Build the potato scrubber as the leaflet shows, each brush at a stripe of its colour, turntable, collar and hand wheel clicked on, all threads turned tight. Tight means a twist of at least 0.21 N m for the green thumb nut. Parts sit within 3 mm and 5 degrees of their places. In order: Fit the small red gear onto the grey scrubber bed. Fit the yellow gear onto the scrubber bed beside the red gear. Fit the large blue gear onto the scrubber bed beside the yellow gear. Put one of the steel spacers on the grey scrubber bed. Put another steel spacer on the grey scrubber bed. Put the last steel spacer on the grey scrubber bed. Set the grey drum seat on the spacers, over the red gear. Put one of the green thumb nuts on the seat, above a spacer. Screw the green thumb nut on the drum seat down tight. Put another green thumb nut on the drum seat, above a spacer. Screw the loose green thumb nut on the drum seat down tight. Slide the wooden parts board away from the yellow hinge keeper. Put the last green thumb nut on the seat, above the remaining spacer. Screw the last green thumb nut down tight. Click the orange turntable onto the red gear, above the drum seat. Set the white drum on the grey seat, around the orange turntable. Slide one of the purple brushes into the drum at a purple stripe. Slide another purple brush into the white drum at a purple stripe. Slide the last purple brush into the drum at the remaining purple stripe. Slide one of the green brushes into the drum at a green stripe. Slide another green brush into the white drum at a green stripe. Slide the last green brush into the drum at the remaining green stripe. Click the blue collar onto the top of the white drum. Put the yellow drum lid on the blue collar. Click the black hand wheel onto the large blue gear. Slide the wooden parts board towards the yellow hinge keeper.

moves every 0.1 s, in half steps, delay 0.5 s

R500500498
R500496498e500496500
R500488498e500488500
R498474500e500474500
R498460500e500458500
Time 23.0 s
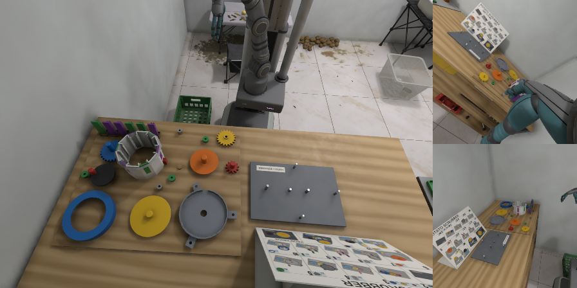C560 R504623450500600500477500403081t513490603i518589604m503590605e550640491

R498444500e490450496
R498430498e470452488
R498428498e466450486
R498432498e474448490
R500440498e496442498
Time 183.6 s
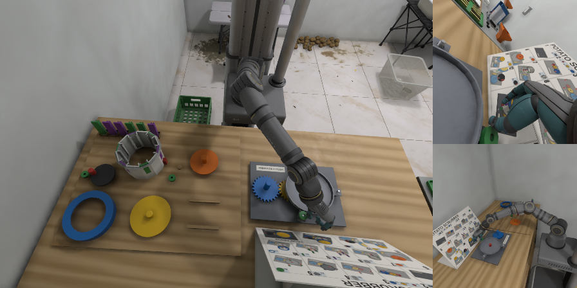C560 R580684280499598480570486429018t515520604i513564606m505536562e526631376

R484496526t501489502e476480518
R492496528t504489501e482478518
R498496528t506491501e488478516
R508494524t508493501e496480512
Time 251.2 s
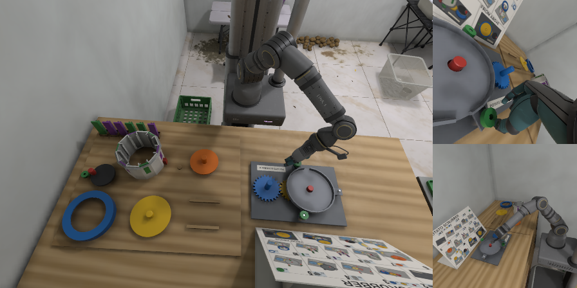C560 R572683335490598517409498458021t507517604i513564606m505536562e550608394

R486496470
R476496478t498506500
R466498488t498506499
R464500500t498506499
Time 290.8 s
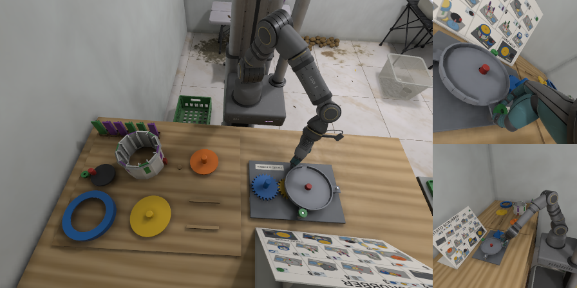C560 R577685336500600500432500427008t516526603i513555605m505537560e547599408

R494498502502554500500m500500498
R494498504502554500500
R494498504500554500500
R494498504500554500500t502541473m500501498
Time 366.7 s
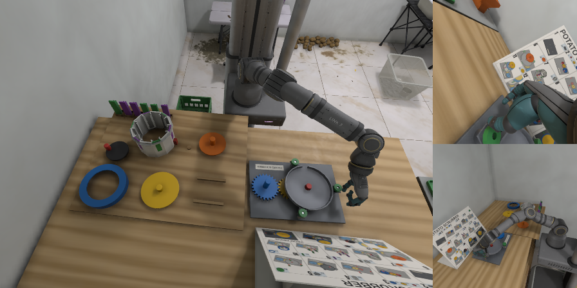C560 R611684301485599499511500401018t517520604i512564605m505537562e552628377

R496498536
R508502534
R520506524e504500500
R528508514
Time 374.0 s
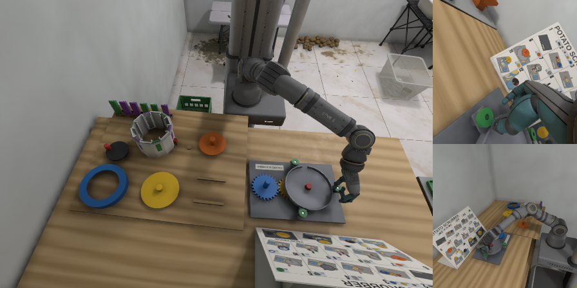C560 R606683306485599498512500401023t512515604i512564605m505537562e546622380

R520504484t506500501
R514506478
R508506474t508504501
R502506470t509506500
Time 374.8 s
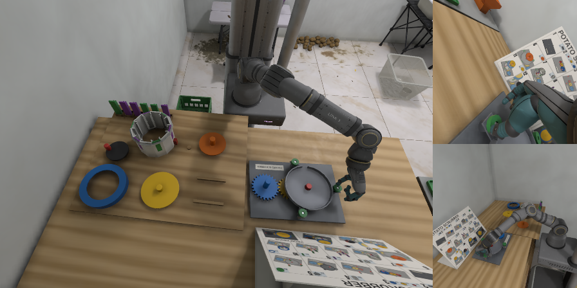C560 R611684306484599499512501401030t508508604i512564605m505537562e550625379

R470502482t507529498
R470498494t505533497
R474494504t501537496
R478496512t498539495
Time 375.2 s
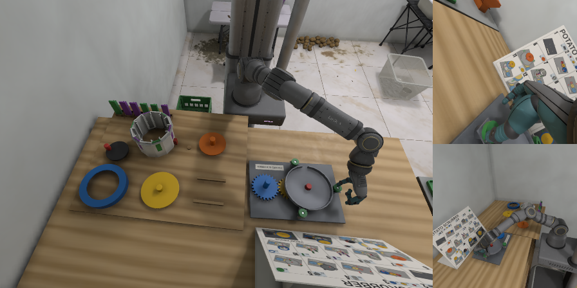C560 R611684302484599500512501401040t512498604i512564605m505537562e552628378

R484496516t497538494
R488500518t495535493
R494502520t494531492e486486508
R502508522t492527492
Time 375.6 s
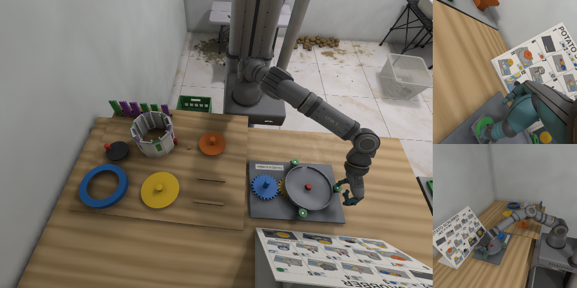C560 R608683302485599500512502401039t522499604i512564605m505537562e550627378

R508510522498500500500t491521493
R508504516500492496500t491515494
R504496510502484490500t493508497
R498492504504472484500t495502499
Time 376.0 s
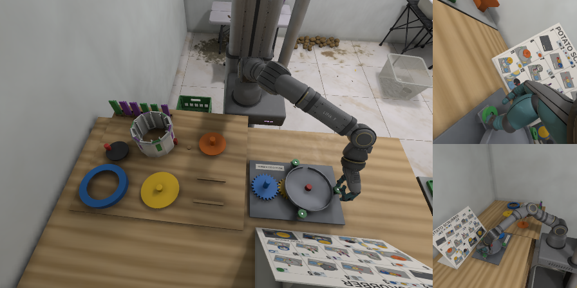C560 R607683306485599499512501401020t522518604i512564605m505537562e547623380

R496492502504464480500t497497501
R496494500504462478500t500488504i501498500
R496496500504464480500t503482505i501499500
R496498500504474486500t503483504
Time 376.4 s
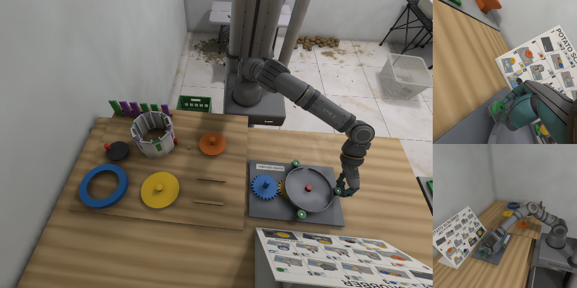C560 R608684310485599499513501401005t513534600i512565605m505537562e546621380

hold
hold
R498500500500498498500
Rt501499500
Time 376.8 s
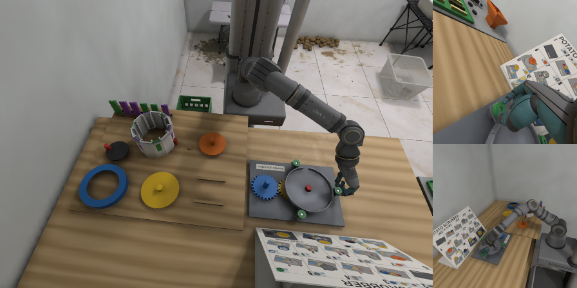C560 R608683310495600499530500405009t509529602i513564605m505537562e539620381

hold
R498498500
R498498498
R498500492
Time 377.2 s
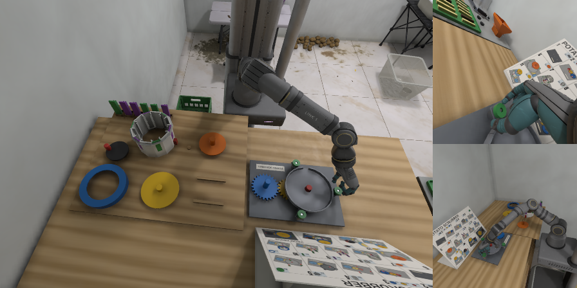C560 R608683310500600500539500408022t512515605i513564605m505537562e534621381

R498502484
R498508484
R498512488
hold
hold
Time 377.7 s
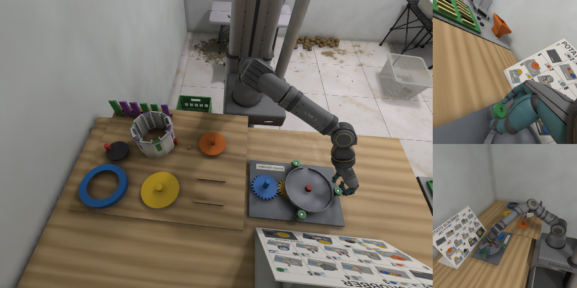C560 R608683310500600500539500408023t513515605i513564605m505537562e534621380

hold
hold
R498500500t500503500i500497500
Rt500506500i500495500
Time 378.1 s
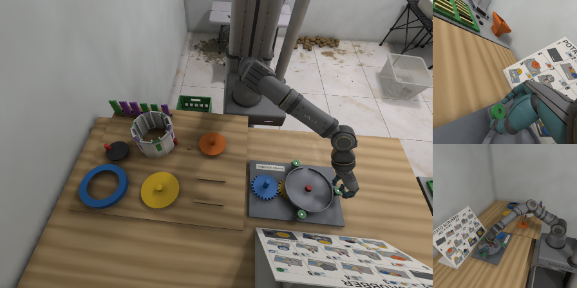C560 R608684308500600500539500408023t513515605i513564605m505537562e535622380

hold
Rt500505500i500495500
Rt500504500i500495500
Rt500505500i500495500
Rt500499500i500495500
Rt501518494i502482494m500500499
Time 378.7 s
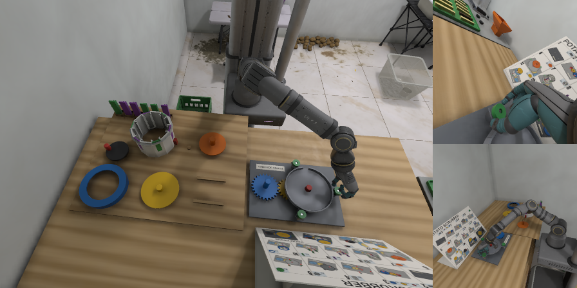C560 R608685308500600500539500408020t513517605i513562605m505537562e535623379

Rt504536483i506466482m500500497
Rt507547470i509457469
R498498500500502500500m500500497
R498498500500514500500t507546470i510457469m500500497e508500498
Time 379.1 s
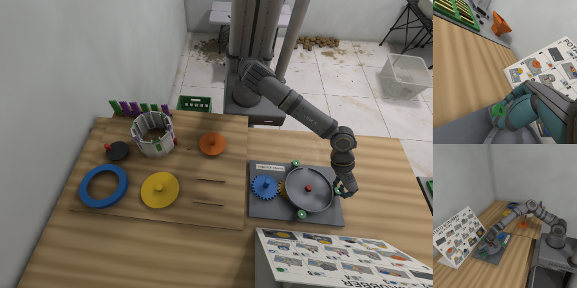C560 R608685308500600500539500408011t513522605i513555605m505537562e535623379

R500498500500528500500
R500498498500540500500i510456468m500500497
R500498498500546500500
R498498498500548500500
R498498498500550500500m500500498
R498498498500550500500
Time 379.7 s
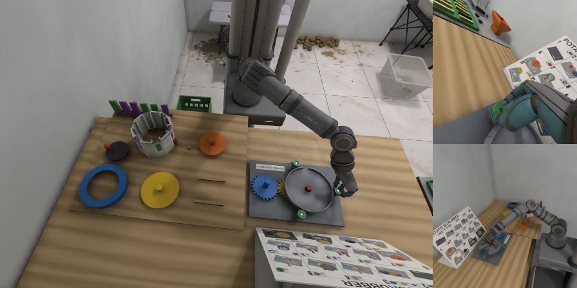C560 R608685308500600500534500406009t512524604i513556605m505537558e536623379

R496498498500550500500
R496498498500550500500t513544471m500501498
R496498498500550500500
R496498498500550502500
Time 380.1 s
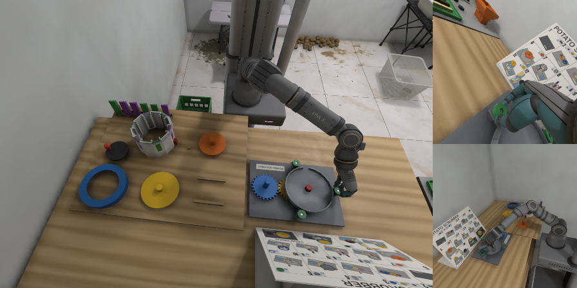C560 R608685308500600500511500401009t509525604i513556605m505537556e541621380

R496498498500548502500
R496498500500548502500e540524494
R496498500500548500500t514545470i509457469
R496498500500550500500
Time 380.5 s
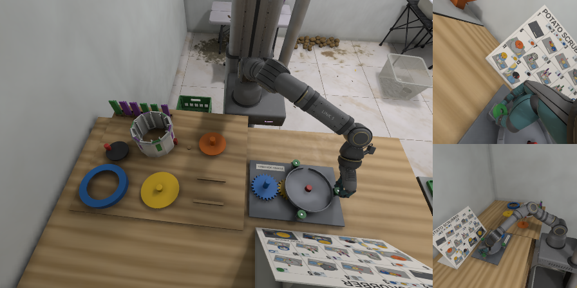C560 R608685308501600500485500401009t508525604i514555605m505538553e547622380

R496498500500550500500
R496498500500550500500
R496498500500548500500
R496498500500536500500t517545470
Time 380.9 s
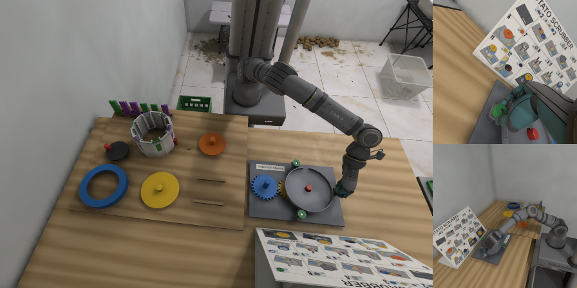C560 R608685308500600500461500408009t507525604i514555605m505538553e554625380

hold
hold
Rt519545469i509458470
hold
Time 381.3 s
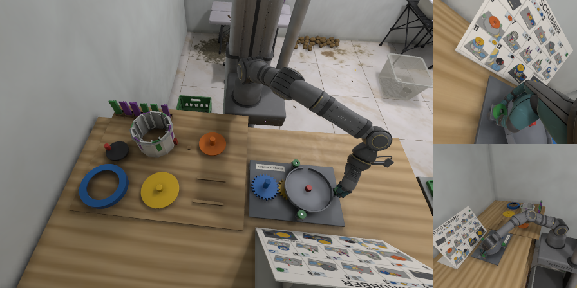C560 R609685308500600500439500421009t506525603i515555605m505538553e561629379

hold
Rt511527489i503475489
Rt499500500i501500500
R496498502t499500500i501501500
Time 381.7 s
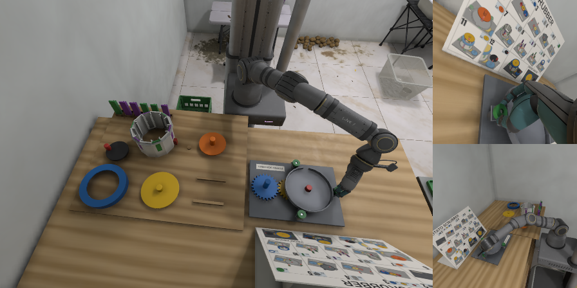C560 R608685308500600500432500427009t506525603i515555605m505538553e564632379

Rt500499499i501502500
Rt500499499i500502500
Rt500499499i500502500
Rt503490500i499510500m500499503
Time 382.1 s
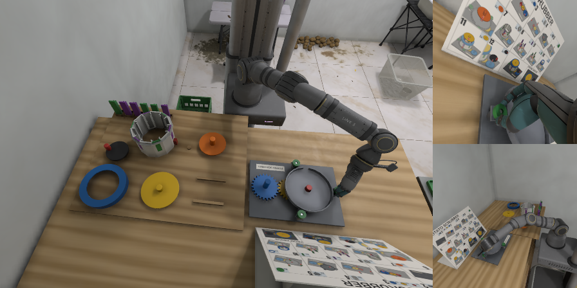C560 R608685308500600500432500427010t507524604i514555605m505538553e564632379

Rt505491501i498510500m500500505
Rt505494501i498507500m500500505
Rt504498501i499501500m500500505
R498498500t502501500i499498500m500499504
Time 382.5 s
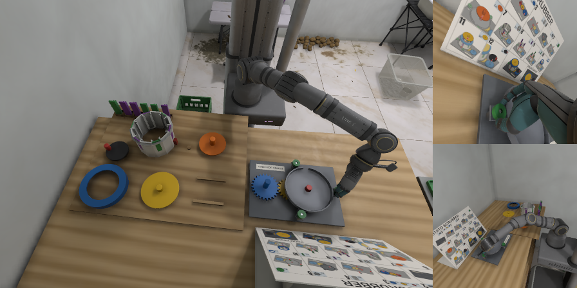C560 R608685308500600500432500427014t506521603i515558605m505538553e564632379

Rt502501500m500499504
Ri499498500
hold
hold
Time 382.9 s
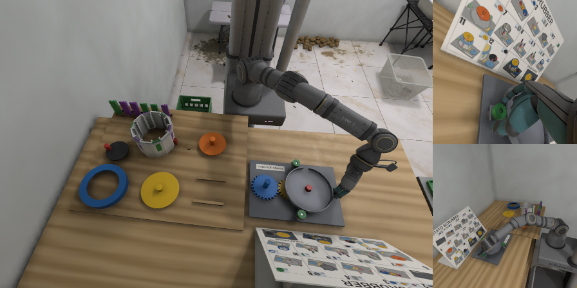C560 R608685308500600500432500427026t510514604i513567605m505538558e564632379

R496490500500492500500
R496484500500482500500
R496482500500470500500
R496488500500460500500
R496494500500454500500
R496496500500450500500e448470502
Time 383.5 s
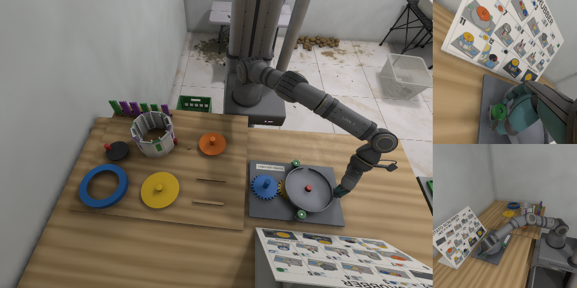C560 R608685308500600500432500427024t512514604i512564605m505537562e564632379

R498498500500448500500
R498498500500448500500
R498498500500448500500
R498498500500448500500
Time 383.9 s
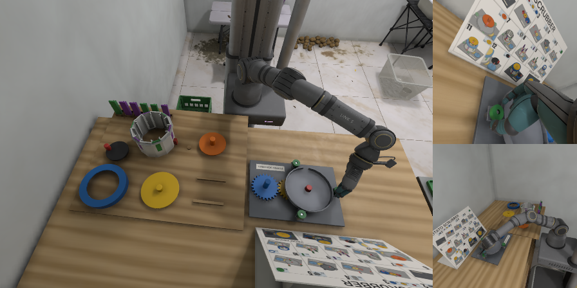C560 R608683308500600500444500417023t513514604i512564605m505537562e558626380

R498498500500448498500
R498498500500448498500
R498498500500448498500
R498498500500450500500e454500496
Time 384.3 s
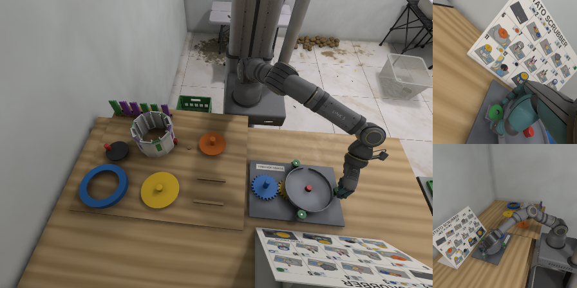C560 R608683308500600500465500406023t513514604i512564605m505537562e553623380

R498498500500450500500
R498500500500450500500
R498498500500450500500
R498498500500454500500
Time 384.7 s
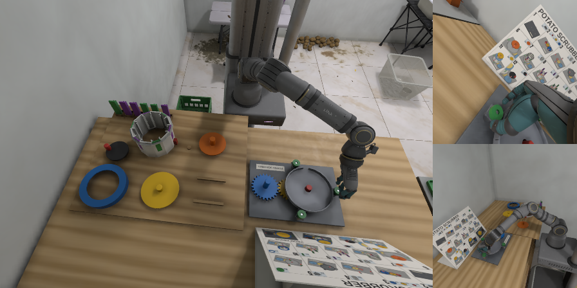C560 R608683308500600500492500400023t513514604i512564605m505537562e546621381

R498498500500466500500
hold
hold
hold
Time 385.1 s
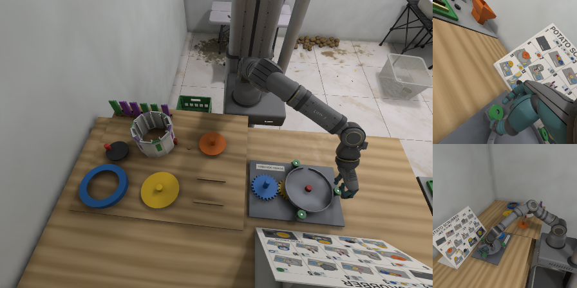C560 R608683308500600500518500402023t513514604i512564605m505537562e539621380

hold
hold
hold
R500508500
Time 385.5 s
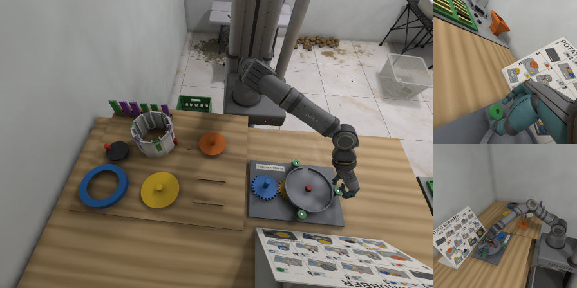C560 R608683308499600500538500407023t513514604i512564605m505537562e535622380

R500516500502500498500
R500518500
hold
hold
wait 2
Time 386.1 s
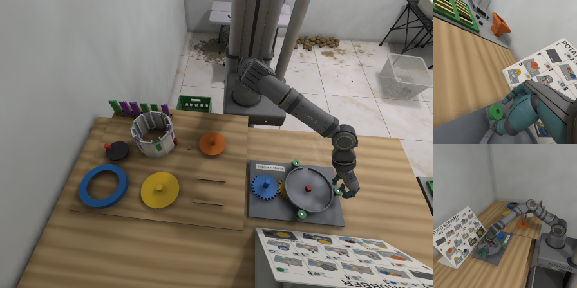C560 R608684308500600500539500408023t513514604i512564605m505537562e535622379

Rt500504500i500496500
hold
Rt500504500i500496500
Rt500504500i500496500
Ri500496500
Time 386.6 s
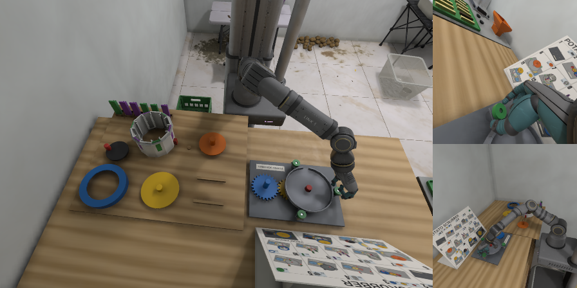C560 R608685308500600501539500408023t513514604i512564605m505537562e535623379

Rt500503500i500496500
Rt500503500i500496500
Rt500504500i500496500
Rt500499500i500499500
Rt501518495i503482494m500500499
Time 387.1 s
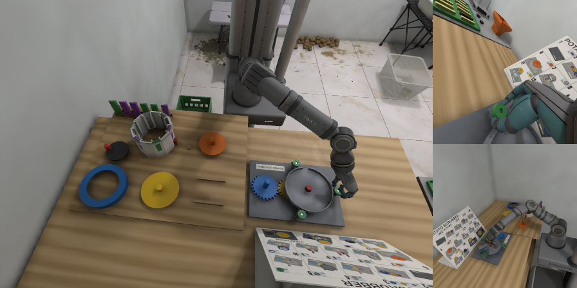C560 R608685308500600501539500408016t513519604i512559605m506537562e535623379

Rt504535484i507466482m500500497
Rt507545472i510457470
R500498502500508500500m500500497
R500498502500522500500t507545472i510458470m500500497
R500498500500538500500t507544472
R500498498500548500500t507543472i510457469m500500497
R498498498500552500500e540492506
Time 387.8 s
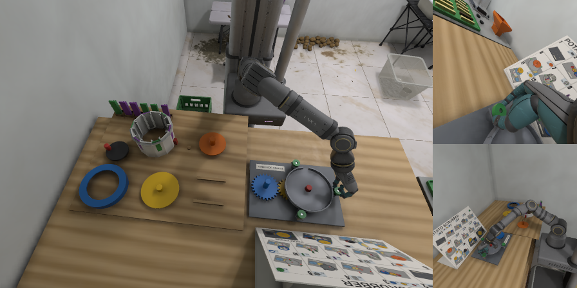C560 R608685308500600501539500408010t513523604i513555605m506537560e535623379

R498498498500554500500
R496498500500554500500t512543472m500500498
R496498500500554502500
R496498500500554502500
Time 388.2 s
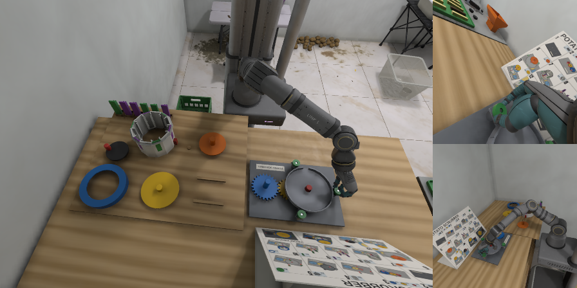C560 R608685308501600501525500403009t510524604i513555605m506537557e538621380

R494496500500554502500t517543472i508458470m500501498
R494496500500548500500
R494496500500538500500
R492496502500528500500t521542472i507459471
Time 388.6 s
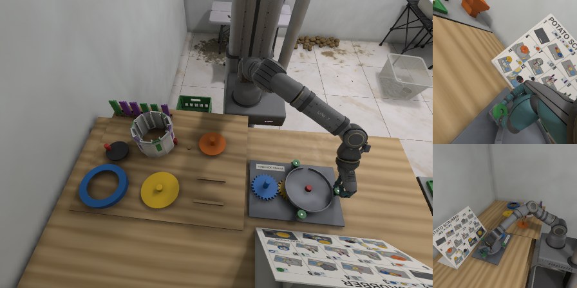C560 R609685308501600501501501400008t505525603i514555604m506537555e543621380

R492496502500522502500t522542471
R496498502500494500500
Rt524542471i508459471
hold
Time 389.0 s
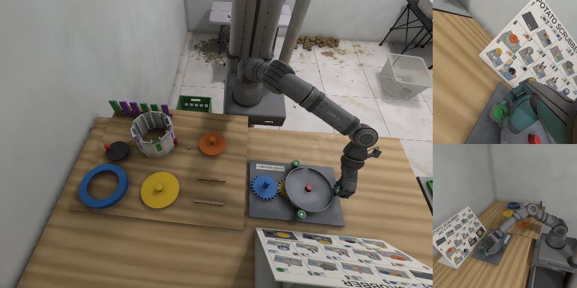C560 R609685308501600500473500404007t501526602i516554604m506538553e551623380

hold
Rt523543469
R496496500502506500500
R496496500502516502500
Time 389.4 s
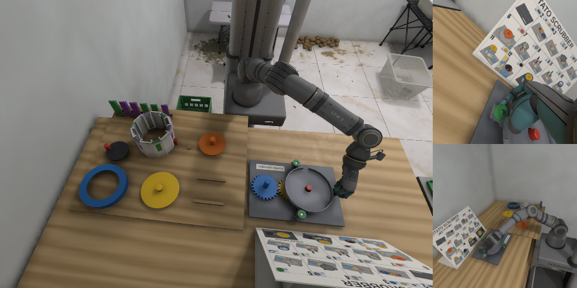C560 R609685308501600500470500405007t502526602i516554604m506538552e552623381

R496494500502526502500
R496494500500534502500
R496494500500530502500
R496494502500522500500
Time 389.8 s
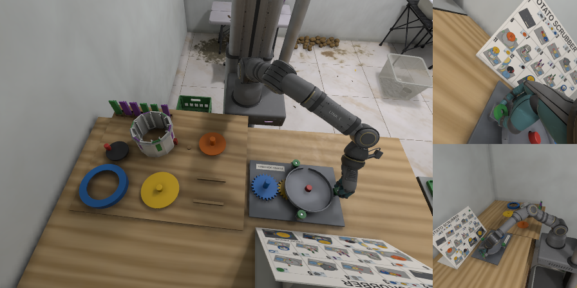C560 R609685308501600500472500404008t503526602i515554604m506538552e551622381

hold
hold
hold
hold
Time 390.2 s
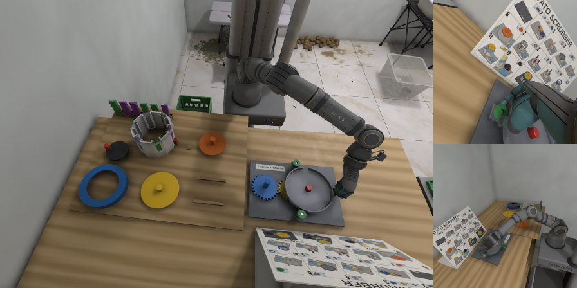C560 R609685308500600500461500408008t503525603i515554604m506538552e554624380

R498498502500500500500
hold
hold
hold
R498498500500500500500
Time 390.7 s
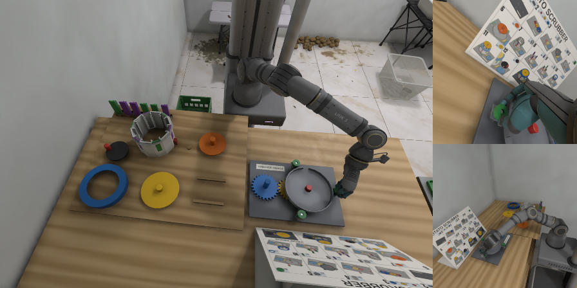C560 R609685308501600500456500410008t503526603i515554604m506538552e556625380

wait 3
Rt518534483i505466481
Rt506511498i500490497
Rt500499500i500501500
Rt501499500i500502500
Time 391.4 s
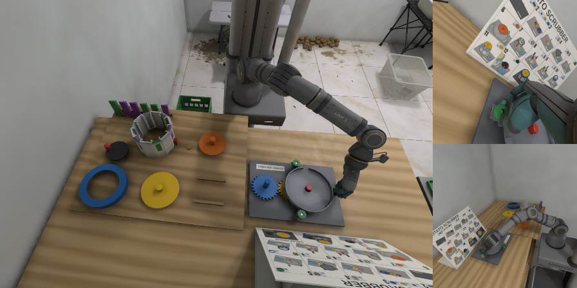C560 R609685308500600500457500410008t503526602i515554604m506538552e556625380

Rt501499499i500502500
Rt502498500i500502500
Rt504493500i500507500m500499502
Rt508488501i499511500m500500505
Rt508491502i498511501m500500505
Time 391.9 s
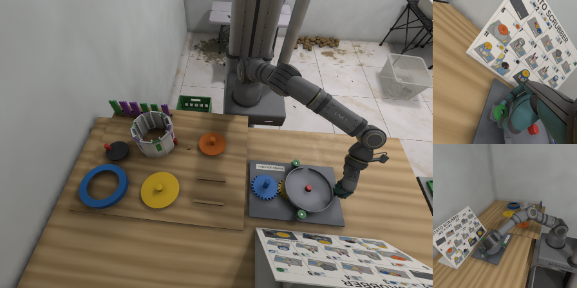C560 R609685308501600500457500410011t502524603i515556605m506538552e556625380

Rt506496502i498505501m500500505
Rt503501501i498499500m500500505
Rt502502500i499496500
Ri500496500m500499503
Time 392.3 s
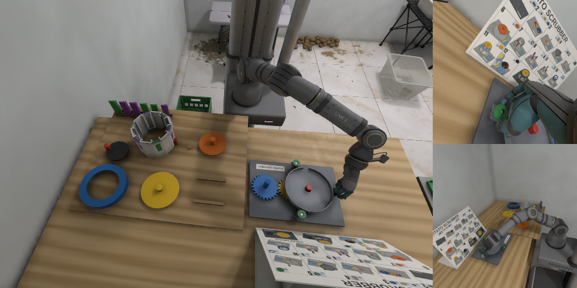C560 R609685308500600500457500410020t506518603i515563605m506537554e556625380

hold
hold
hold
R496472502502506500500
